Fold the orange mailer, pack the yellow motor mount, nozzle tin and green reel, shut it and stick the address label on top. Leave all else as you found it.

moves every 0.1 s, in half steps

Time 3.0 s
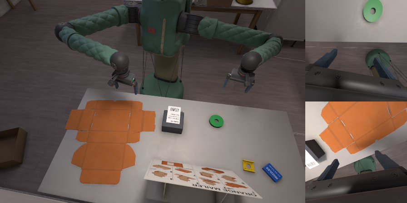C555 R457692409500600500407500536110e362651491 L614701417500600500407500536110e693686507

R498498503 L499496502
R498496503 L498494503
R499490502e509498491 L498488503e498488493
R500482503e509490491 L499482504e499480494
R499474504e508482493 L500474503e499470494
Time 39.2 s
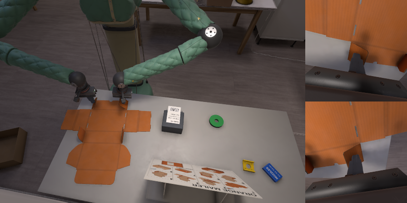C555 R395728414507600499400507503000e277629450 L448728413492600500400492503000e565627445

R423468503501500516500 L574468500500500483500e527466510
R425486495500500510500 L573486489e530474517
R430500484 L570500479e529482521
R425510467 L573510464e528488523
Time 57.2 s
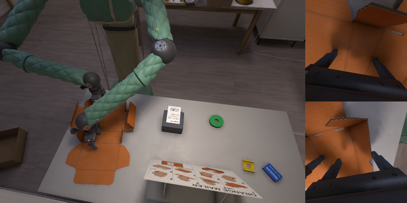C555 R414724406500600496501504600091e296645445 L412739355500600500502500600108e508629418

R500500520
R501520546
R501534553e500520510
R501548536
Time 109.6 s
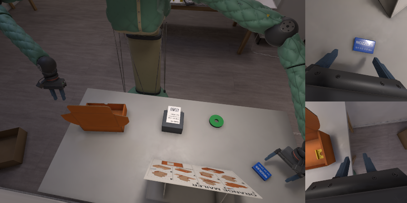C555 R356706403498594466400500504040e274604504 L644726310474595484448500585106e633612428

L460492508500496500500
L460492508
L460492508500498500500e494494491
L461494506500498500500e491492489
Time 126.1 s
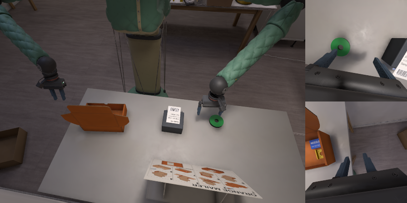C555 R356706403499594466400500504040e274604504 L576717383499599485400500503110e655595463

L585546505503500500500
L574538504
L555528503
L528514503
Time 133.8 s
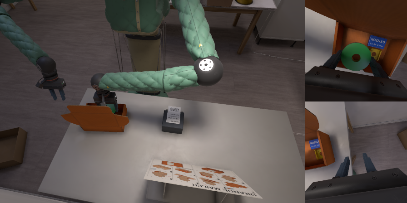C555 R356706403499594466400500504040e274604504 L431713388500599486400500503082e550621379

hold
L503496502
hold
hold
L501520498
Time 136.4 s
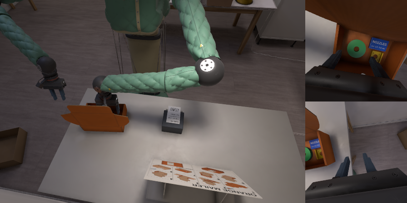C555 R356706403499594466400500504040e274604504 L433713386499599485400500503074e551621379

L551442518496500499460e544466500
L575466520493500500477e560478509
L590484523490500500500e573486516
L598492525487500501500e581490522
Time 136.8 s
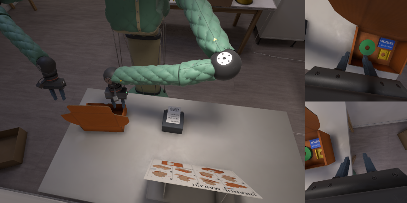C555 R356706403499594466400500503040e274604504 L448707391499598479400500503040e565615381

L600492526487500501500e583490526
L603494526490500500500e586488531
L601494524490500500500e590490536
L597494524490500500500e585492540
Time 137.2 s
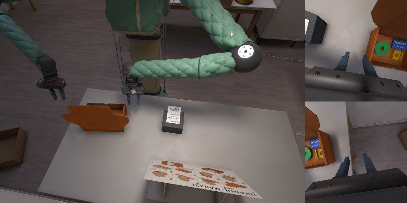C555 R356706403499594466400500503040e274604504 L469706396499596471400500504040e585613388

L590494523490500500500e578490539
L575496520491500499500e564494534
L557496514493500500500e547494527
L533498509
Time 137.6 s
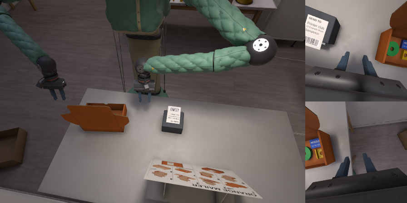C555 R356706404499594466400500503040e274604504 L483706399498594466400500504040e599611396

hold
hold
hold
hold
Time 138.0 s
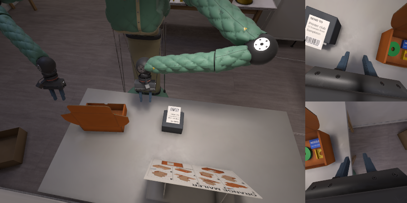C555 R356706403499594466400500503040e274604504 L484706399499594466400500504040e601611397

hold
R505494504
R506494502
R506494502
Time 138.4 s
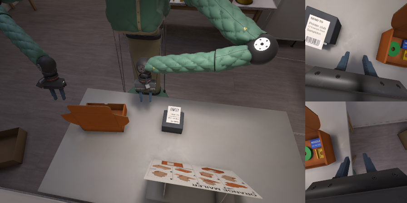C555 R356706404499594466400500503040e274604504 L484706399499594466400500504040e601611397

hold
hold
hold
B498497500
B490489501
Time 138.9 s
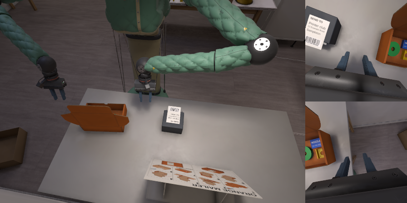C555 R356706404499594466400500503040e274604504 L483706399499594466400500504040e600611397

B480477503
B471466504
B466460505
B463456505
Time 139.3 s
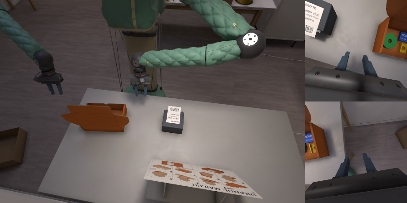C555 R347705415499594466400500502040e263603516 L474706412499594466400500503040e590611411

B465457504
R505500494500500500500 B469463503
B477473503
B486484502
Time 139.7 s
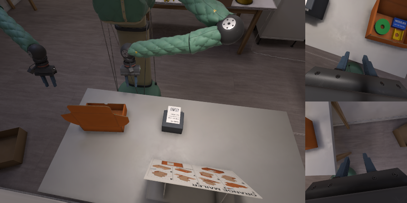C555 R334706429500594466400501501040e250604526 L461705428500594465400500501040e579611428

R510496497
hold
hold
hold
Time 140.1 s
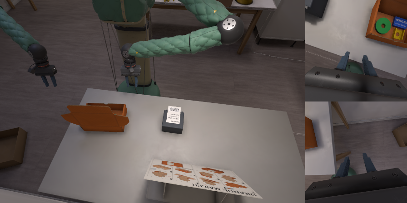C555 R334706429500594466400500501040e249604527 L462706428499594466400500501040e578611429

hold
hold
hold
hold
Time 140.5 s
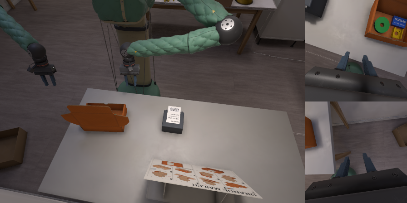C555 R333706431500594466400500501040e249604529 L460705429500594466400500501040e577611429

hold
hold
R489480556524510490500 L501494496500504500500
R477464612551518481500 L500490490500510500500
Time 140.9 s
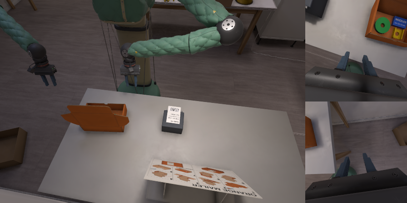C555 R333705433501596471400502503040e248603531 L461706428499594466400500502040e578611429

R487448637566522471500 L499488484500514500500
R512442633569520466500 L501488481500516500500
R530424621570520462500 L503486472500518500500
R544408606571518458500 L503486465499522502500
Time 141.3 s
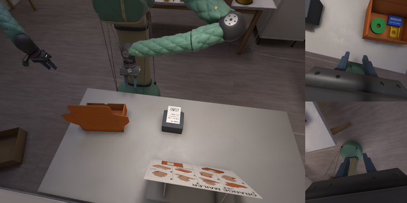C555 R333693460522596516404518523040e246597544 L461703424496594466401500514040e580607430

R555386587569522454500 L503484465500524503500e510464503
R563368566565526451500 L502484467502524501500
R567348534563536447500 L502482467500524500500
R568344495558544448500 L500482470500522500500
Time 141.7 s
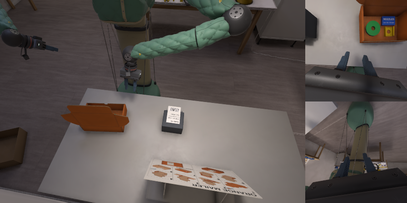C555 R345667474558567547421532553040e246594549 L461700416489594468405500531040e583600431

R568350448550558455500e498490486 L501482468500524500500
R562366404544572463500 L502482467500524500500
R550394363539584474500 L503484465500524500500
R534424339535588483500 L502484467500524500500
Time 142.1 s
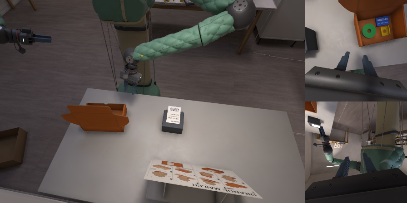C555 R357641456590535526465525590040e246593549 L460697409484594470412500547040e585594432

R513448323530592492500 L504484468500524500500e500470497
R492462314526596494500 L501482468500524503500e495470496
R468474316521596495500 L501482468500522503500
R452478321519594494500 L502482470500522500500
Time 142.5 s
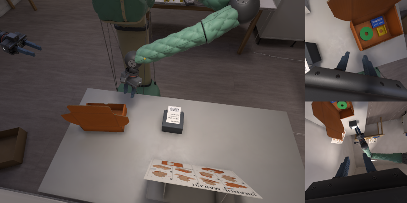C555 R355633418591531471529506596040e246592544 L460694401478594474421499561040e586588432

R458482378512568494500 L501488481500516500500
R469484428504544495500 L501490488500510500500
R478490459501528496500e500492480 L502494497500506500500
R480490466502524497500 L504494495500506500500
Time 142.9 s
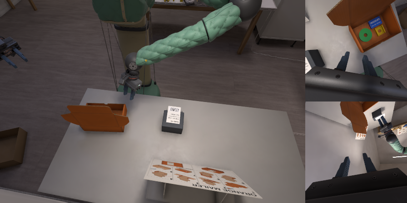C555 R348631399576530442561499579040e246591541 L460692398476594476427499568040e586586432

R480490463502524497500 L504494495500506500500
R480492463502524497500 L502494494
R482492464502522497500 L502496494499504502500
R482490464501522498500 L500494493499506502500
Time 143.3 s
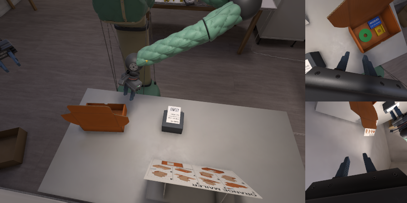C555 R343630391566529431573496568040e247588538 L460692396475594477429499571040e586585432

R484490468501522498500 L502494494500506500500
R485488477500518497500 L502494497500504500500
R486488482500514497500 L504496498500504500500
R488492486501514496500 L504496498
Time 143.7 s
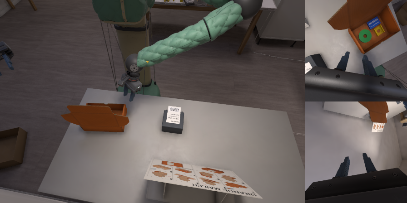C555 R339628385558528423581494558040e247582535 L460691395474594478432499573040e586584433

R486488485500514497500 L502494497500504500500e489492492
R489490485500514497500 L501496498500504500500
R487490483500514497500 L501496498500504500500
R486492485501514496500 L502498497
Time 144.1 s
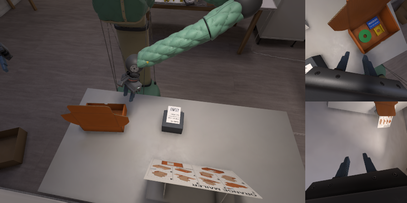C555 R336627381550526418586491550040e249571531 L460691394474594479434499575040e585583432

R485492487501514496500 L502494497500502500500
R485490487500514497500 L502494497500504500500
R486490485500514497500e512472467 L502494497
R486490485501514498500e510482470 L502496497499504502500
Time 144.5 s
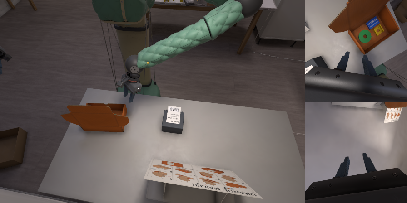C555 R332626377543525413590489541040e250564528 L460690393474594480436498576040e585582432

R486492485501514498500 L502496497
R485490487500514497500 L502494497500504500500
R462484470498530489500e510494463 L501492491500508500500
R420472444495560476500e510506453 L501488481500516500500
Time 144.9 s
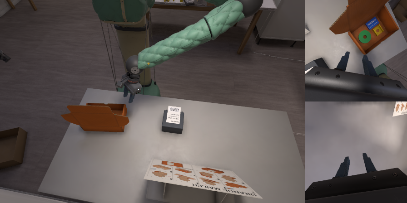C555 R327624372531523408595485528040e252561525 L460689391472594480439498579040e585581432

R394474435495580469500e508524444 L503486472500522500500
R390484447495582466500e513528435 L502486470500522500500
R400500464499580464500 L503484472500522500500
R417520479504582461500 L504482471500522500500e485486489
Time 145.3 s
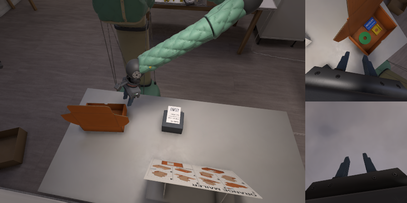C555 R304622360481520404589462474040e254565515 L460687385470594485452498588040e584578432

R444548492513580455500 L504482471502522501500
R480586503528572451500 L505482469502524501500
R521616513541562448500e553494383 L504484468500524500500
R566630518551546443500e557500385 L502482470500524500500
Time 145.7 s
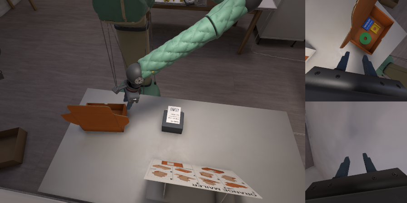C555 R298639359448549430548448429040e261563496 L461684378468594491468498595040e583577431

R604630524555532439500e556510392 L500482470499524502500
R636620530556520434500e555520401 L502482470499524502500
R654600530553512435500e548534414 L503484472500524500500
R670580528550508432500e547546418 L504480471500524500500
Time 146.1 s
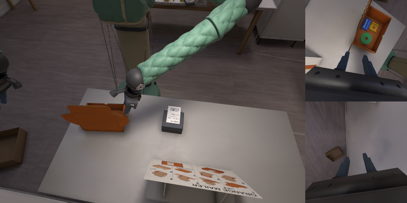C555 R324665364471589465514468406040e270566479 L461681371466594497485497599040e581577430

R672558522541506433500e545554424 L503482472500520500500
R674538516536506434500e547558428 L502486477500518500500
R675526509533506438500e549568429 L501484478500516500500
R668518497528506441500e555576429 L502490484500514500500
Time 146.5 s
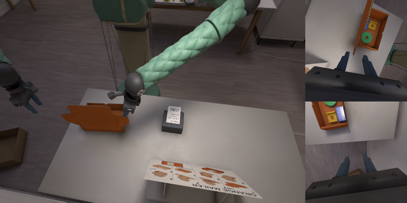C555 R360675367513599493500493400040e279576466 L461678365466594502499497600040e580579428

R640512491521506454500e549570439 L501490488500510500500e479508485
R576504494510504475500
R523496499
hold
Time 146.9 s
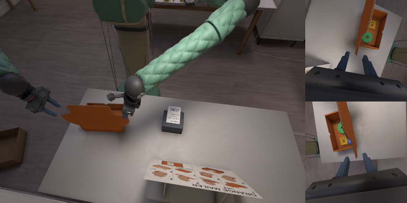C555 R378677366533594502496504400040e284584460 L462678363466594504503497600040e579578428

R496494505498500499500 L499494504
hold
L500498500
R498500499
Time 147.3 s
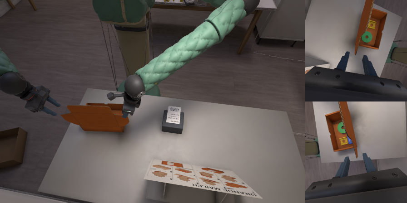C555 R378677366534594502496503400040e283584460 L462677363466594504503497600040e579578428

R496500499 L497498500
hold
hold
R499496504
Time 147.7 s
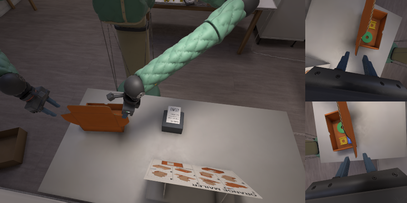C555 R378677366534594502496503400040e283584460 L461677363466594504503497600040e578578427

hold
R502504504 L499504504
R506516505498500499500 L494518505497500500500
R512532507496500499500 L490532507
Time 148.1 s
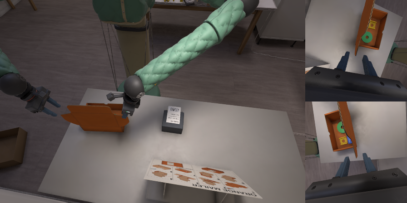C555 R378679366534594501496503400040e283585460 L461679363466594503503498600040e578579427

R517542507e518526479 L484540508497500500500
R520546507e526528474 L482546507
R519546504e526534474 L481548506497500500500e463528476
R518546503e525536476 L484546505
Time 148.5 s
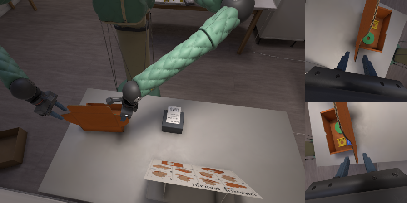C555 R382689367534594500496501400040e286589457 L457689364466594502503499600040e574584424

R514534501e524528478 L486532502
R510526503e523524479 L492526504
hold
L498500503
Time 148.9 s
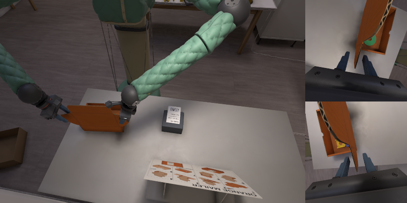C555 R384695367534594500496501400040e288592456 L455695364466594502503499600040e572585423

hold
R500498503500500500493 L500496503500500500493
hold
hold
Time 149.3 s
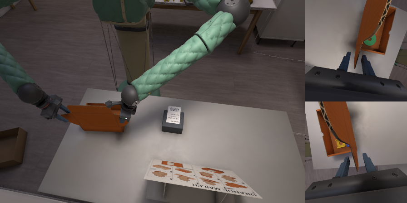C555 R384695367534594500496501400035e288592455 L455695364466594502503499600033e572586423

R500496503500500500493 L500498503500500500493
R500496503
R500496503500500500493 L499498504500500500493
hold
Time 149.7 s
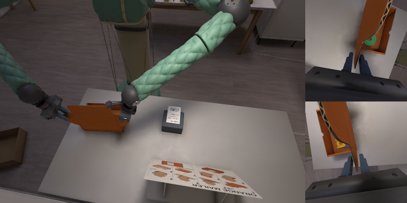C555 R384695367534594500496501400021e288592455 L455695364466594502503499600019e572586423

R500498503499500502493 L499496502500500500493
hold
R500496503500500500495 L500496503500500500495
hold
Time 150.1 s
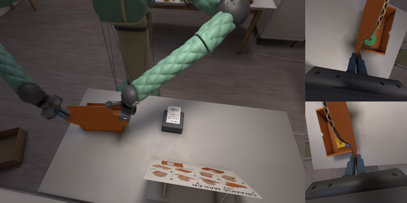C555 R384695367534594500496501400007e288592455 L455695364466594502503499600004e572586423

R499496502498500499497 L500498503498500499497
hold
R500498503500500500497
hold
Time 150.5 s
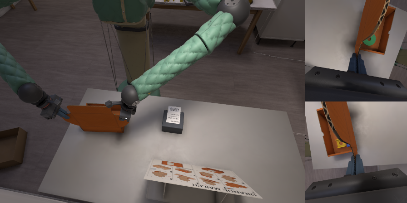C555 R384695367534594499497501400002e288592455 L455695364466594502503499600002e572586423

hold
R500498503500500500504 L500498503500500500504
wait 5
R501498506500506500500 L500498503500494500500
R501498508500514500500 L501498506500488500500
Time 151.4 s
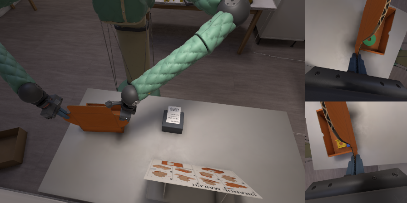C555 R384695367534594499494501400002e288592456 L455695365466594501501499600002e572586423

R501498508500522500500 L499498509500478500500
R502498511500528500500 L499498512500470500500
R503498512500534500500e501492498 L498498513500466500500
R503498512500538500500e505490496 L498498513500464500500e486488492
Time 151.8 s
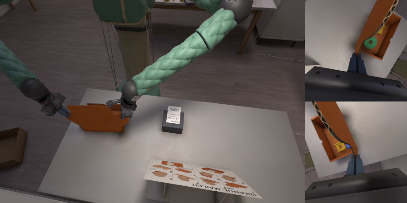C555 R384695369533594491472500404002e286590457 L455695367466594493479499598002e573584423

R506498512500538500500e506492492 L496498512500460500500e483486490
R505498511500538500500e510494490 L496498512501460498500
R506498512500538500500e509490491 L496498512501462498500
R506498512500538500500 L496498512501462498500
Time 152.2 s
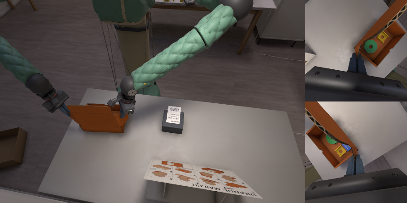C555 R385695371529594482447500415002e285585458 L454695368469594484453500588002e572580423

R508498513500538500500 L495498514501460498500
R509498511502538501500 L493498512501462498500
R507498510502538501500 L493498512501462498500e476506485
R509498511500538500500 L492498511500462500500e476510485
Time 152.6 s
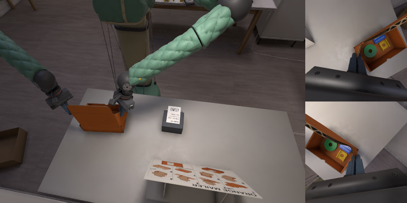C555 R387695373523594475426500433002e286583457 L453695370475594476430500572002e571580422

R510498510500538500500 L492498511500462500500e476510485
R510498510500538500500 L493498510500462500500
R510498507500538500500 L491498509501462498500
R510498507500540500500 L490498507500462500500
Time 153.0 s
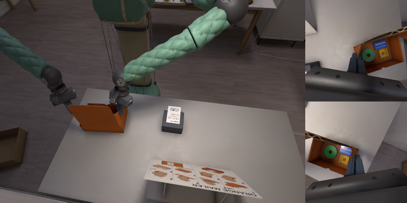C555 R388695374515594469410500457002e287584456 L451695372483594470413500550002e568582420

R510498507500540500500 L490498507500462500500
R511498505500538500500e524514478 L490498507500462500500e470514483
R511498508497536500500e524512478 L491498509497462500500
R511498508496536499500e523518479 L490498510497464500500
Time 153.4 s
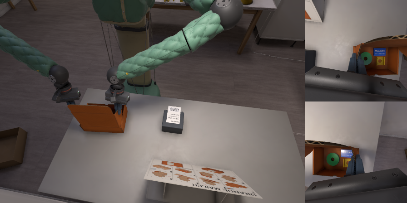C555 R391695375506594465402500483002e290585453 L449695373492593465403500524002e564584418

R511500513491536499500e517524483 L491500513492466501500
R511502515487536498500 L491502516488466503500
R510504520480532497500 L492506521480468503500
R510508524474528498500 L494508525475472504500
